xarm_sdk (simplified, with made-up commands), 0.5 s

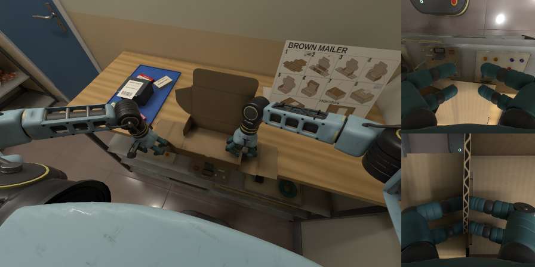R 411 -53 856, -26 0 -96, -1 100 0, 0, tips 19 -8 107, 19 6 107, -19 6 103, -19 -7 104. L 327 283 865, 0 -9 -100, -1 100 -9, 29, tips 19 23 109, 19 -22 109, -19 -23 109, -19 22 109. Base. Head 17 57. Camera 114 21 1425, 52 15 -84, 29 -96 0
right.set_servo_cartesian([411.2, -52.9, 855.8, -180.0, -15.3, -179.5])
right.set_gripper_position(0)
right.move_thumb(18.7, -8.1, 107.2)
right.move_index(18.6, 5.9, 107.2)
right.move_middle(-18.6, 6.2, 103.5)
right.move_ring(-18.6, -6.8, 103.8)
left.set_servo_cartesian([326.6, 282.6, 865.0, -174.8, 0.2, -179.6])
left.set_gripper_position(218)
left.move_thumb(18.6, 22.7, 108.8)
left.move_index(18.6, -22.2, 109.0)
left.move_middle(-18.6, -22.6, 109.0)
left.move_ring(-18.6, 22.2, 109.1)
base.move(0.0, 0.0, 0.0)
head.move(16.7, 57.3)

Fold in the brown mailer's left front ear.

right.set_servo_cartesian([410.5, -54.0, 845.7, -179.7, -18.1, -179.4])
right.move_thumb(18.7, -3.1, 104.1)
right.move_index(18.6, -1.9, 101.1)
right.move_middle(-18.6, -1.0, 101.1)
right.move_ring(-18.6, 0.7, 101.1)
left.set_servo_cartesian([385.4, 221.7, 868.3, -179.7, 0.2, -179.7])
left.set_gripper_position(219)
left.move_thumb(18.6, 22.0, 108.9)
left.move_index(18.6, -22.8, 109.5)
left.move_middle(-18.6, -23.2, 108.8)
left.move_ring(-18.6, 22.5, 109.2)
base.move(-0.2, 0.0, 0.0)
head.move(16.6, 57.3)
